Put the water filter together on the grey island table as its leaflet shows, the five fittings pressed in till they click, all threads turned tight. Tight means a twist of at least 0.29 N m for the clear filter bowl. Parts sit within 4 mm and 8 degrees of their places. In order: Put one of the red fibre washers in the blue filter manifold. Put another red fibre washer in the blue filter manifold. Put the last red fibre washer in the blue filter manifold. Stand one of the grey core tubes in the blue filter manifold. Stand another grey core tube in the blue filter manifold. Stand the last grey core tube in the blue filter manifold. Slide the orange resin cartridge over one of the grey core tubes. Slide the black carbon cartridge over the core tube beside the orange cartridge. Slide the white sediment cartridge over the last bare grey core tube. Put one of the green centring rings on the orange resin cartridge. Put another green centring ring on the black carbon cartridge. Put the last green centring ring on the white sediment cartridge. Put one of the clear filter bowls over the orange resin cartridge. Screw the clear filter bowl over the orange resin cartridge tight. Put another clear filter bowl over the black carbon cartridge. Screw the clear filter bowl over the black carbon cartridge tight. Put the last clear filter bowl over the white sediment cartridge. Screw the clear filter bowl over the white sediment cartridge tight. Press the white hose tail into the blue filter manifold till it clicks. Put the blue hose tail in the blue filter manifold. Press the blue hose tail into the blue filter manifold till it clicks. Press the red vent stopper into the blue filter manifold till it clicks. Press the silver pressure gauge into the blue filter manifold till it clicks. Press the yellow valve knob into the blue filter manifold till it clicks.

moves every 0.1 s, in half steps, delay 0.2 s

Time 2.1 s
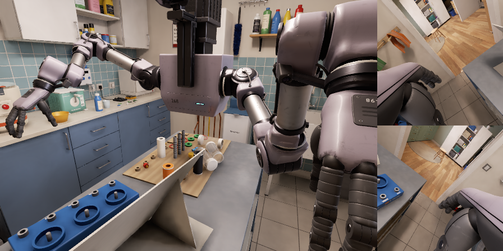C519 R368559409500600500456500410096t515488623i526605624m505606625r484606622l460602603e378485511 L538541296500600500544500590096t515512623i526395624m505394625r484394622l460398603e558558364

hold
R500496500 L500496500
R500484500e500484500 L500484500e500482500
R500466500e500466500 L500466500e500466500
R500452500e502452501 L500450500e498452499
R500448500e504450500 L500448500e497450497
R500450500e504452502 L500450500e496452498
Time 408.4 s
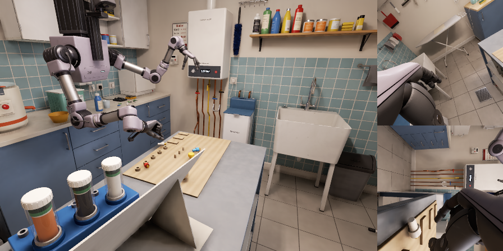C519 R462608511577562515492486599016t515525624i522568625m505543574r489540566l473538560e353581505 L502518642500600500403500525096t515512623i526395624m505394625r484394622l460398603e432535647

R499530497501522494500
R498536499500518496500
R500534500500512496500t500501500
R501524498t500504500i500496500
R500516500
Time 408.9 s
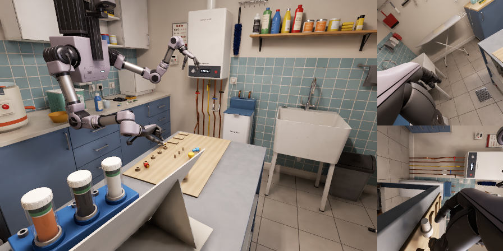C519 R462614510581558503506486599016t515525624i522568625m505543574r489540566l473538560e348583510 L502518642500600500403500525096t515512623i526395624m505394625r484394622l460398603e432535647

Rt500504500
R500502500t500504500i500496500
hold
Rt500499500i500501500
Rt501506498i500494498m500500499r500500499l500500499
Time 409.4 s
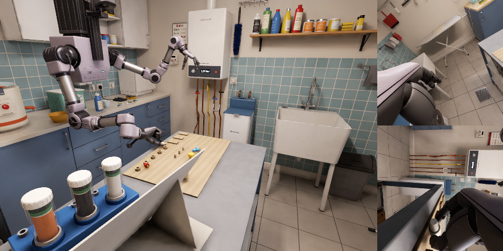C519 R462617510582557502507486599009t515530624i522564626m505543574r489540566l473538560e347584511 L502518642500600500403500525096t515512623i526395624m505394625r484394622l460398603e432535647

Rt501514496i499487495m500500497r500500497l500500497
R500498500t502519494i499481493
R500488500m500500497r500500497
R500472500m500500497r500500497l500500498
R497450497501502503500t503512496i499489496m500500497l500500498
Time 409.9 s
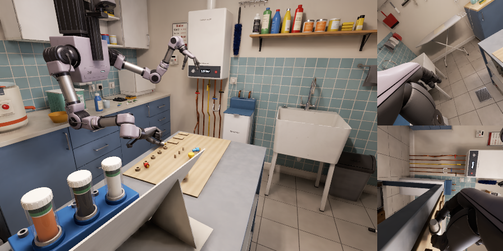C519 R462617510582557502507486599006t514532624i522562625m505544572r489540563l473538557e347584510 L502518642500600500403500525096t515512623i526395624m505394625r484394622l460398603e432535647

R496432489500506504500t503507498i499494498m500500497r500500497l500500498
R490434478499516506500m500500497r500500497l500500498
R486450469500524509500t503508498i499492498m500500497l500501498
R481472460503530512500t503510498i499490497m500500497r500501497l500501498
R480488453502534514500t503512497i499487496m500500497l500501498
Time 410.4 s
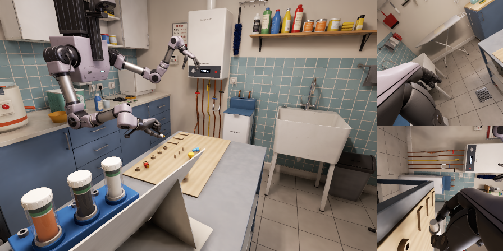C519 R460603506580560495516487598007t514531624i522562625m505544567r489540559l473538554e346584511 L502518642500600500403500525096t515512623i526395624m505394625r484394622l460398603e432535647

R477496450502536514500t503514496i499486495m500501498l500501498
R477500450504536515500t502512497i499488496m500501498r500501499
R479500451504534515500t503514496i499486495r500502499l500501499
R479498451505534513500t503516495i499484494l500501499
R479498451507534514500t504518494i499482493
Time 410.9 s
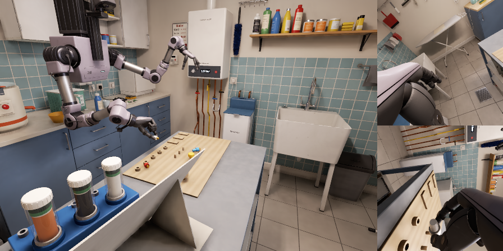C519 R454601493566571475546488588007t514532624i522562625m505545563r488542556l472539551e340585511 L502518642500600500403500525096t515512623i526395624m505394625r484394622l460398603e432535647

R480498449507536514500t504515495i499485494
R480498449508536512500t504517494i499483493
R478500448508536512500t504518494
R480498449508534510500t504515495i499485494
R480498449510536511500t504517495i499484494
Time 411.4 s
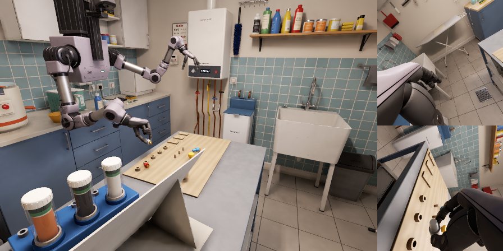C519 R448601479547580462573489568006t514532624i522562625m505545563r488543556l472540551e338585508 L502518642500600500403500525096t515512623i526395624m505394625r484394622l460398603e432535647

R480498449510536511500t504515495i499485494
R480500449511534510500t503513496i499487495
R479498446512534508500t503511497i499489496
R479498446512534508500t503507498i500493498
R480498444512536508500
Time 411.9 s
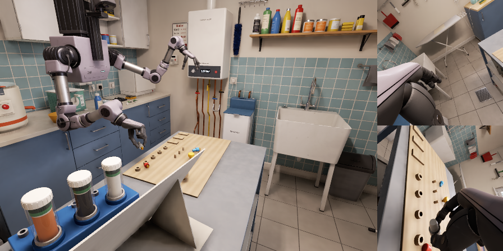C519 R441601465526587459591492541007t515532624i522562625m505545563r488543556l472540551e337584502 L502518642500600500403500525096t515512623i526395624m505394625r484394622l460398603e432535647

R479500446513536506500
R477500445515536505500
R475500444515536505500
R477498445514534504500
R479498446514534502500
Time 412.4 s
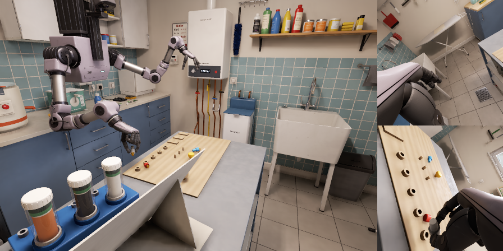C519 R435601451509594466599494508008t516531624i522562625m505545563r488543556l472540551e335581491 L502518642500600500403500525096t515512623i526395624m505394625r484394622l460398603e432535647

R478498443514534502500
R477498445513534500500
R477500445513536500500
R477500445514534498500
R477500445514534498500
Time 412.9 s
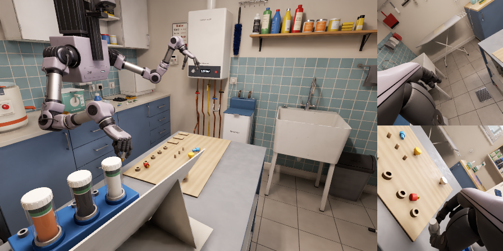C519 R428600437498597477597496476008t516531624i522562625m505545563r488543556l472540551e332576479 L502518642500600500403500525096t515512623i526395624m505394625r484394622l460398603e432535647

R475500444514534498500
R475500444513534495500t500507498
R473498444513536495500
R473500444513536495500
R475500444512536492500
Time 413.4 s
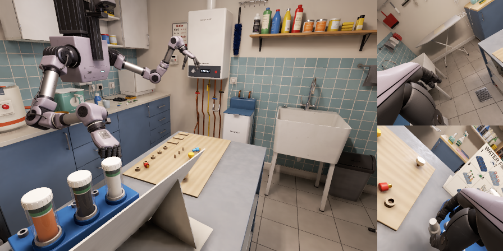C519 R422600422497600492585498447008t515531624i522562625m505545563r488543556l472540551e327569467 L502518642500600500403500525096t515512623i526395624m505394625r484394622l460398603e432535647

R474500446513534491500
R474500446511534490500
R473498444511534490500
R474500446511534490500
R474500446510534489500
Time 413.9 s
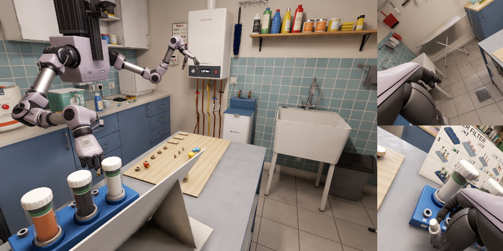C519 R415600408503600504563501423008t514531624i522562625m505545563r488543556l472540551e322560458 L502518642500600500403500525096t515512623i526395624m505394625r484394622l460398603e432535647

R474500446508534488500
R472500447508536488500t502507498
R472500447508536488500
R472500445506536487500
R472502445506534487500
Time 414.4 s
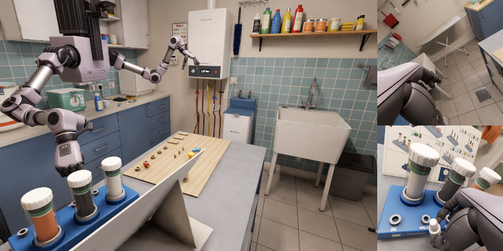C519 R408600394516598510536503407008t514531624i522562625m505545563r488543556l472540551e318553452 L502518642500600500403500525096t515512623i526395624m505394625r484394622l460398603e432535647

R472500447505534485500
R472500447505536485500
R472500447502536486500
R474500451502534486500
R473502450500534485500
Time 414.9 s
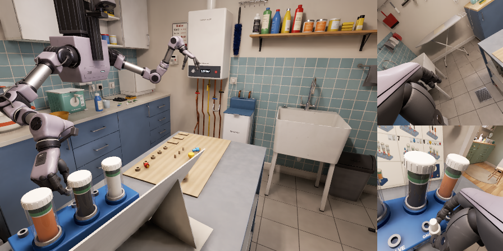C519 R402600380532594507505506400008t515531624i522562625m505545563r488543556l472540551e317549449 L502518642500600500403500525096t515512623i526395624m505394625r484394622l460398603e432535647

R473502448500536485500
R473502448499536484500
R474500451498536486500t502507499
R474502451496536485500
R474502451496536485500t503508498i499491497
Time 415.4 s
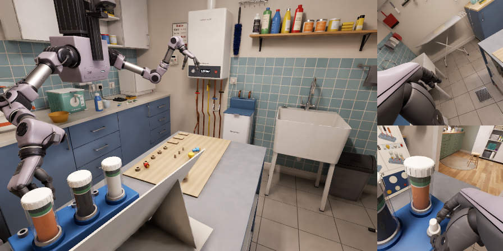C519 R395600366546589496475508404008t515531624i522562625m505545563r488543556l472540551e318548449 L502518642500600500403500525096t515512623i526395624m505394625r484394622l460398603e432535647

R475502453495532487500t503511497i499489496
R476502456494530489500t503513496i499488496
R483506466495524491500t502515496i499486495
R489508477496518494500t502516495i499484494
R494510489t502514496i499486495
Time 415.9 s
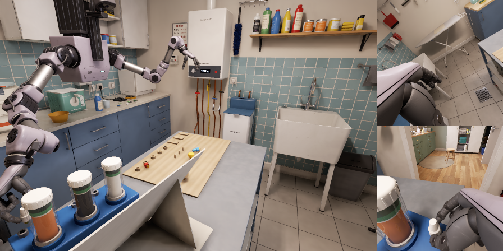C519 R389601353552582478449510415007t516531624i522562625m505545563r488543556l472540551e324550449 L502518642500600500403500525096t515512623i526395624m505394625r484394622l460398603e432535647

R499512497t502508498i499492497
R500510500t503507498i499493498
R500506500
hold
hold
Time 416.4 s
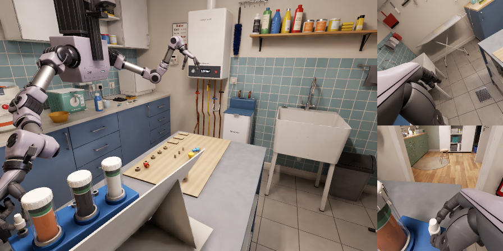C519 R388603351552581474444510417007t515531624i522562625m505545563r488543556l472540551e328552451 L502518642500600500403500525096t515512623i526395624m505394625r484394622l460398603e432535647

hold
R499502502
R499504502498500499500
R499506502496500498500
R498510504496500498500
R497512503496500498500
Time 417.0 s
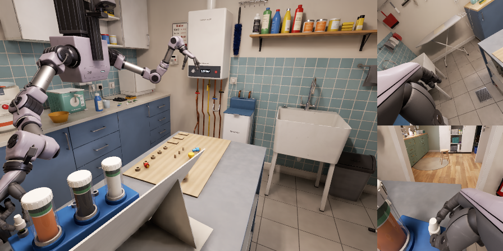C519 R388604351553581474445509417007t516531624i522563625m505545563r488543556l472540551e328552451 L502518642500600500403500525096t515512623i526395624m505394625r484394622l460398603e432535647

R499510502
R500510500t500507498
R501510498
R501510498
R500510500
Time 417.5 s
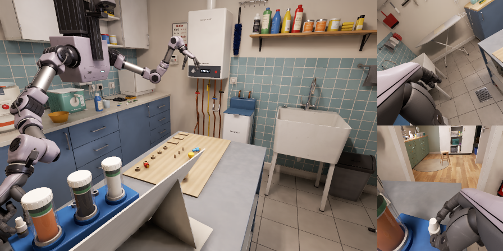C519 R387607352553580472445508417007t515531624i522562625m505545563r488543556l472540551e328554452 L502518642500600500403500525096t515512623i526395624m505394625r484394622l460398603e432535647

R499508502
R499506502
Rt502509498i499490497
R499506502t502511497i499488496
Rt502513496i499486495
Rt502515495i499485494
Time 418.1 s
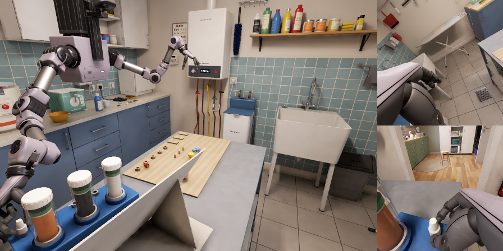C519 R388608351554580472445508417007t515531624i522562625m505545563r488543556l472540551e329555453 L502518642500600500403500525096t515512623i526395624m505394625r484394622l460398603e432535647

Rt502517494i498483493
R499508502t503525490i498476489
R499514502t503527489i498475488
R499518502i498474488
R499522502
R498524504502502501500
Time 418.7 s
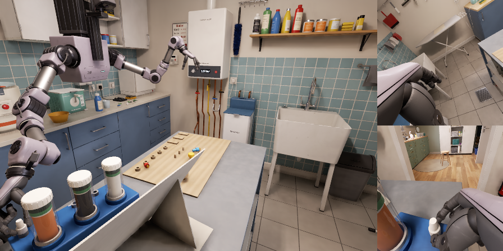C519 R388608351554579472445508417006t515532623i522561625m505545563r488543556l472540551e330555453 L502518642500600500403500525096t515512623i526395624m505394625r484394622l460398603e432535647

R497524507
hold
R498524508
hold
R497526507
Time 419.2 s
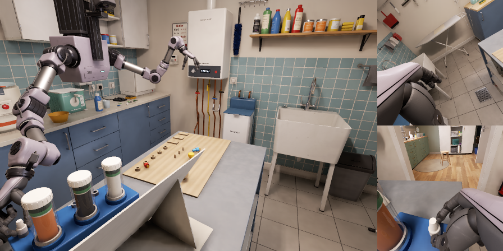C519 R388609351554579471445508417006t514532623i522560624m505545563r488543556l472540551e330555453 L502518642500600500403500525096t515512623i526395624m505394625r484394622l460398603e432535647

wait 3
R500506504502500501500t503525491i498477490
Rt503524492i498479491
R501504503t503522492i498479491
R501496503t503521493i498480491
R502496501
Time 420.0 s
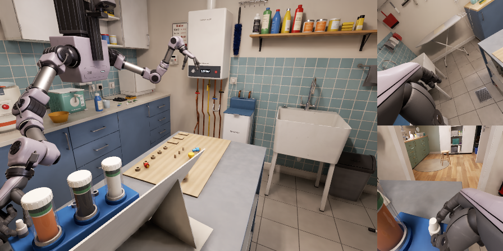C519 R388608351554579472445508417006t514532623i522561625m505545563r488543556l472540551e329555453 L502518642500600500403500525096t515512623i526395624m505394625r484394622l460398603e432535647

Rt503520493
hold
Rt504519494
Ri499480492
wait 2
R502494501
R502492501
hold
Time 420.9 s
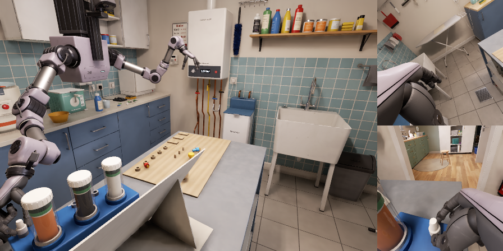C519 R388608351554579472445508417006t514533624i522562625m505545563r488543556l472540551e329555453 L502518642500600500403500525096t515512623i526395624m505394625r484394622l460398603e433535647

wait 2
R500500500500500500500
hold
R500498500
hold
R500500500
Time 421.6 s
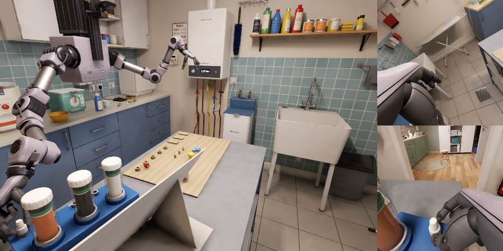C519 R388608352554580472444509417005t514533624i522562626m505545563r488543556l472540551e329555453 L502518642500600500403500525096t515512623i526395624m505394625r484394622l460398603e432535647

hold
hold
hold
Rt504517494i498479491
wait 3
Rt504514495i499483493
R500496500t501506499i499493498
R500492500t500499500i500501500
hold
R501494498t500499500
Ri500500499
R500500500t500498500i500502500
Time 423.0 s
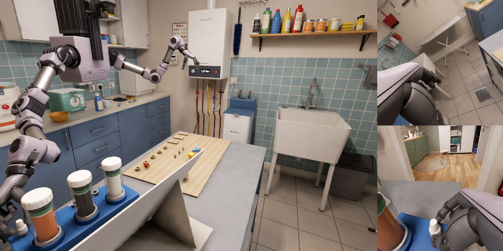C519 R388607352554580472444509417009t514531624i522564626m505545563r488543556l472540551e329554452 L502518642500600500403500525096t515512623i526395624m505394625r484394622l460398603e432535647

Rt501496500i501504500
Ri500503500
Rt501497500i500501500m500499504r500498504l500499503
Rm500498507r500499505l500499504
Rm500498508r500499505l500499504
R500498500m500500506r500499506l500499505
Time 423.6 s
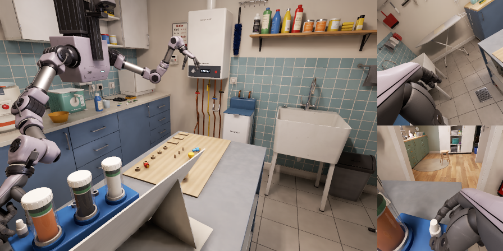C519 R388607352554580472444509417014t514527624i522568625m505544563r488542556l472540551e329554452 L502518642500600500403500525096t515512623i526395624m505394625r484394622l460398603e432535647

R500488500m500501505l500499504
R500474500r500499504l500499504
R500450500
R502424501t500498500i500501500
R510404507500496500500
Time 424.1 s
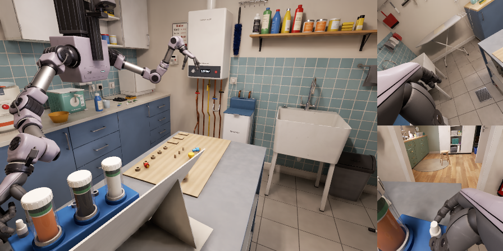C519 R388604352554580472444508417014t515526624i522567625m505543574r489540565l473538558e327553452 L502518642500600500403500525096t515512623i526395624m505394625r484394622l460398603e432535647

R521396516502494501500
R536404532503490503500
R549412542503484503500
R560424552503482503500
R568436558503480503500
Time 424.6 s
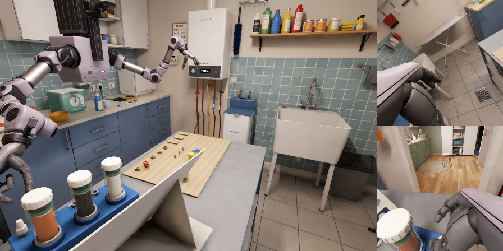C519 R392581355554580474447508415017t515524624i522568625m505544574r489540566l473538559e317540444 L502518642500600500403500525096t515512623i526395624m505394625r484394622l460398603e432535647

R578454565503476503500
R579474568503476503500
R583490569501476503500
R581496568501476503500
R577500567501476503500
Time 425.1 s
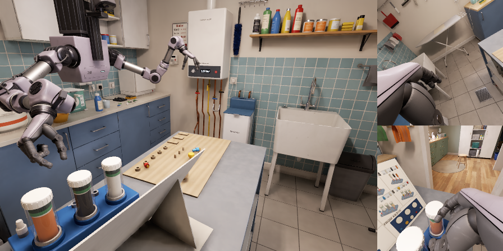C519 R410567371555582486464508407017t515524624i522568625m505544574r489540566l473538559e322540443 L502518642500600500403500525096t515512623i526395624m505394625r484394622l460398603e432535647

R572500560501478503500
R554502545501484503500
R535500529501490503500
R516500514
hold
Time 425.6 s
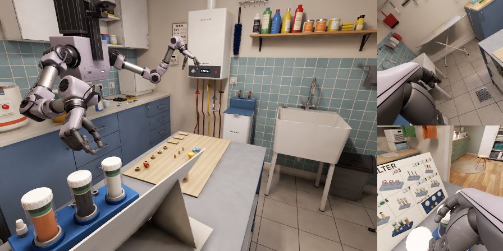C519 R429566388554584497482508402017t515524624i522568625m505544574r489540566l473538559e339553452 L502518642500600500403500525096t515512623i526395624m505394625r484394622l460398603e432535647

hold
hold
B500503502
B502513510
B504529521
B506544531
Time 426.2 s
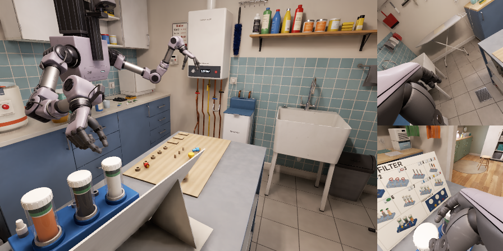C519 R431566390554584498484508402017t515524624i522568625m505544574r489540566l473538559e342554454 L502518642500600500403500525096t515512623i526395624m505394625r484394622l460398603e432535648

B506553537
B506557540
B506556540
B506549535
B504534525
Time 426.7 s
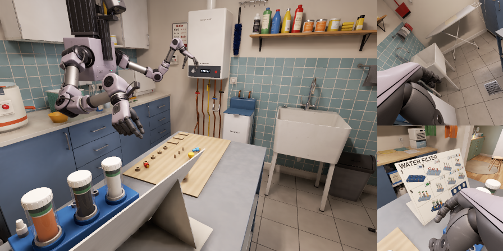C519 R459566423554584504495508400017t515524624i522568625m505544574r489540566l473538559e363554477 L502518682500600500401500514096t515512623i526395624m505394625r484394622l460398603e431535679

B502518513
hold
hold
hold
hold
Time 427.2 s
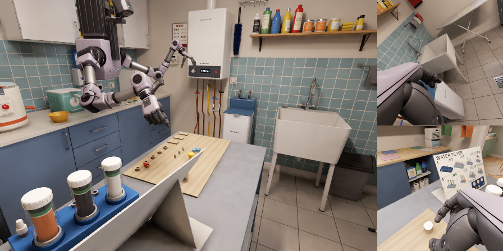C519 R476566449553584508503508400017t515524624i522568625m505544574r489540566l473538559e376554495 L498518710500600500400500506096t515512623i526395624m505394625r484394622l460398603e428535702

hold
hold
R507500508500498500500
R515500520500494500500
R531500538499490502500
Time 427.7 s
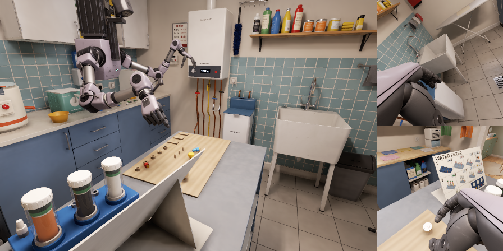C519 R476566448553584509503508400017t515524624i522568625m505544574r489540566l473538559e376554494 L498518709500600500400500506096t515512623i526395624m505394625r484394622l460398603e429535701

R544500553498484504500
R555506567500480504500
R559514573500480504500
R561530577501480503500
R559546573499480502500
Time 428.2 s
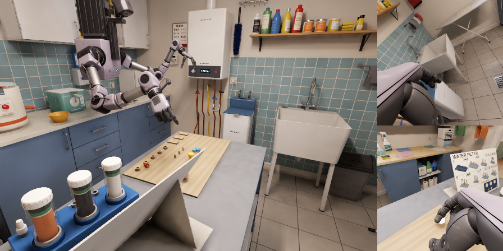C519 R486567461549586515516508402017t515524624i522568625m505544574r489540566l473538559e385558502 L498518709500600500400500506096t515512623i526395624m505394625r484394622l460398603e429535701

R551562566499480502500
R549570560499482502500
R546572557499484502500
R546572557498484504500
R543576555499484502500
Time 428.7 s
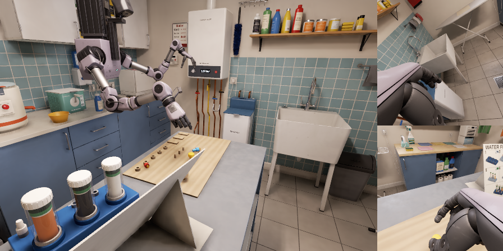C519 R500582479544587523532509406017t515524624i522568625m505544574r489540566l473538559e397562519 L498518710500600500400500506096t515512623i526395624m505394625r484394622l460398603e429535701

R539578549497486501500
R529580538497490501500
R522576528500492500500
R511556514
R502534505
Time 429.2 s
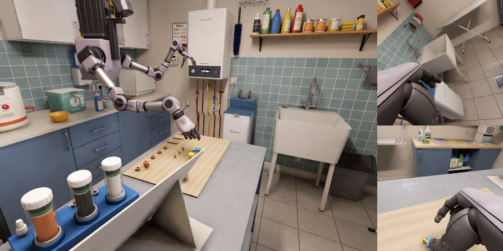C519 R510602492539588527544508411017t515524624i522568625m505544574r489540566l473538559e404563531 L498518710500600500400500506096t515512623i526395624m505394625r484394622l460398603e429535701

R498516499
hold
R501500498
hold
hold
hold
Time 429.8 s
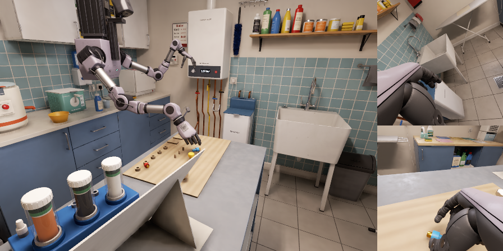C519 R511608493539588528545508411017t515524624i522568625m505544574r489540566l473538559e405563533 L498518710500600500400500506096t515512623i526395624m505394625r484394622l460398603e429535701

hold
hold
R499502497
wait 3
R500506500499506502500
R500514500497510501500
R502526501498516499500
